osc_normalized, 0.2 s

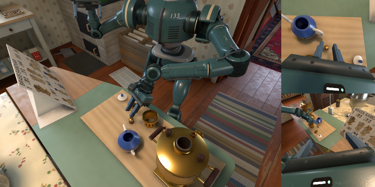R 286 -346 362, 72 52 -46, 63 -77 13, 110. L 557 40 94, 51 -31 -81, -52 -85 0, 30. Base. Camera 930 323 672, -60 -36 -71, -47 88 -4

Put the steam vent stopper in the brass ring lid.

[0.000, 0.000, 0.000, 0.000, 0.000, 0.000, -1.00, 0.000, 0.000, -0.045, 0.000, 0.000, 0.000, 0.46, 0.000, 0.000, 0.000]
